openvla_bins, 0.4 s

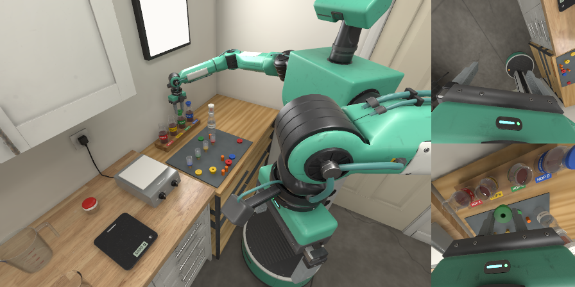R -238 -215 1381, 1 78 63, 65 -49 59, 41. L 104 155 350, 1 77 64, -30 -60 74, 110. Base. Camera 932, -1 -77 -64

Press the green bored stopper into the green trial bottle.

121 78 161 128 128 128 71 128 128 128 128 128 128 255 128 128 128
